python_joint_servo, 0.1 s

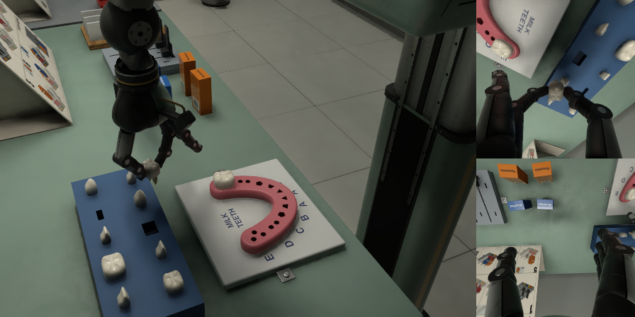R joints -38 130 39 124 -67 21 64, 442 -300 271, 0 0 -100, 0 100 0, 126, tips 0 -75 145, 23 74 147, 0 74 147, -23 74 147. L joints 99 6 -113 91 -67 9 20, 500 -15 128, 0 0 -100, 91 41 0, 19, tips 0 20 144, 23 -84 143, 0 -17 146, -23 -90 139. Torso joints 831. Base. Camera 633 580 599, -35 -71 -61, -90 44 0
right.servo_j([-0.663, 2.273, 0.680, 2.164, -1.163, 0.373, 1.120])
right.gripper.move(0.126)
right.move_thumb(0.000, -0.075, 0.145)
right.move_index(0.023, 0.074, 0.147)
right.move_middle(0.000, 0.074, 0.147)
right.move_ring(-0.023, 0.074, 0.147)
left.servo_j([1.734, 0.100, -1.975, 1.596, -1.174, 0.151, 0.345])
left.gripper.move(0.019)
left.move_thumb(0.000, 0.020, 0.144)
left.move_index(0.023, -0.084, 0.143)
left.move_middle(0.000, -0.017, 0.146)
left.move_ring(-0.023, -0.090, 0.139)
torso.move(0.831)
base.move(0.000, 0.000, 0.000)

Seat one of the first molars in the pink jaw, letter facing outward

right.servo_j([-0.660, 2.272, 0.680, 2.163, -1.166, 0.376, 1.118])
left.servo_j([1.714, 0.140, -1.923, 1.802, -1.214, 0.069, 0.727])
left.gripper.move(0.004)
left.move_thumb(0.000, 0.012, 0.141)
left.move_index(0.023, -0.089, 0.139)
left.move_middle(0.000, -0.004, 0.141)
left.move_ring(-0.023, -0.089, 0.140)
torso.move(0.830)
